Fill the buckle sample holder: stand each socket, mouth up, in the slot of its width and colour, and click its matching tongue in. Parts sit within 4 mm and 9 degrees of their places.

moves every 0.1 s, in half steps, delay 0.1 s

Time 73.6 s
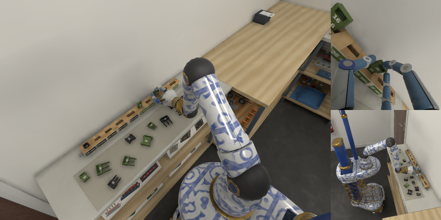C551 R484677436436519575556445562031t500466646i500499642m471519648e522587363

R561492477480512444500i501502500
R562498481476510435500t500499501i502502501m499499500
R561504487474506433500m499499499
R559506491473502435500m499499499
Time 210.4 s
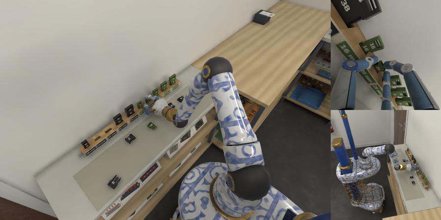C551 R470684426434518573549437560024t500471646i502501643m476516646e538596373

hold
hold
R510490484493496495500e517476492
R520482469486494490500
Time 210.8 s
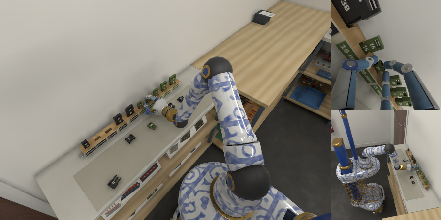C551 R470684426434518573549437560024t500471646i502501643m476515647e538596373

R521482461475490481500
R510488460466488475500
R504492461461486467500
R501496464461486465500
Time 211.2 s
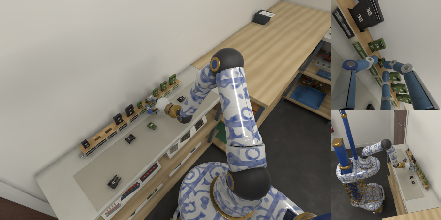C551 R473681418433541562536445575023t500471646i502501643m476514647e543578363

R497498466462488463500e493440440
R495500468464490461500e487456449
R493502469466492458500e495472466
R492502473466494458500
